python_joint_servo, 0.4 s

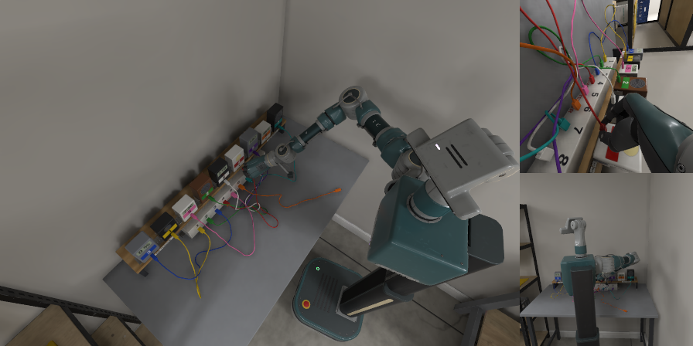R joints 83 52 -120 97 -10 -17 42, 626 -177 126, 69 -21 -69, 30 95 1, 0, tips 13 35 124, 17 56 126, 7 45 63, -10 43 56, -22 42 51. Torso joints 815. Base. Camera 291 403 1119, 23 -50 -83, -91 -42 0
arm.servo_j([1.449, 0.899, -2.101, 1.686, -0.176, -0.300, 0.731])
arm.gripper.move(0.000)
arm.move_thumb(0.013, 0.035, 0.124)
arm.move_index(0.017, 0.056, 0.126)
arm.move_middle(0.007, 0.045, 0.063)
arm.move_ring(-0.010, 0.043, 0.056)
arm.move_little(-0.022, 0.042, 0.051)
torso.move(0.815)
base.move(0.000, 0.000, 0.000)

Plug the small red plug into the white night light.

arm.servo_j([1.449, 0.887, -2.104, 1.646, -0.157, -0.288, 0.735])
arm.move_thumb(0.017, 0.055, 0.117)
arm.move_index(0.020, 0.036, 0.117)
arm.move_ring(-0.010, 0.042, 0.056)
